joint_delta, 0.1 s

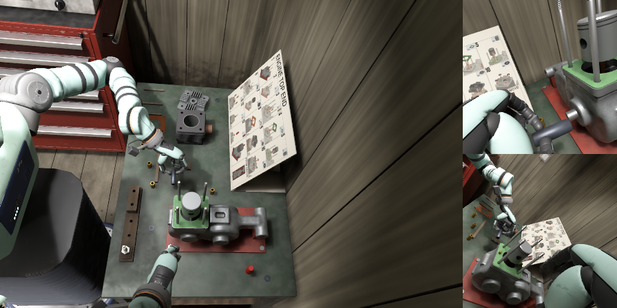R joints 59 43 6 111 135 -130 37, 476 -184 1081, 8 19 -98, 37 91 21, 49, tips 12 -3 105, 13 82 105, 6 37 62. L joints 42 59 -32 136 62 -85 108, 466 127 903, 9 -47 -88, -100 -6 -7, 5, tips 15 -26 90, 15 -49 92, 6 -38 53. Torso joints 188. Base. Camera 512 -331 1797, 12 51 -85, 99 -2 13

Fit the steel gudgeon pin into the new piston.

R500500500500500500500499t500500500i500500500m500500501 L591507508488600451526495t501494498i501506497m500500501 B500500500
